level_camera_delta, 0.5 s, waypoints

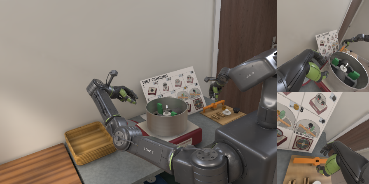R 441 658 1315, 1 100 -1, -8 1 100, 43, tips 15 17 124, 24 76 125, 6 75 125, -10 40 66, -22 39 59. L -59 486 1013, 74 67 -4, -5 -1 -100, 27, tips 15 -26 124, 24 -67 126, 6 -67 125, -10 -40 66, -21 -39 60. Base. Camera 748, -3 40 92, 100 8 0

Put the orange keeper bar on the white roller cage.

R502546500500501500501t500500500i500500500m499501500r500500500l500500500 L500500500500500500501t500500500i499499500m500500500r500500499l500500500 B500500500
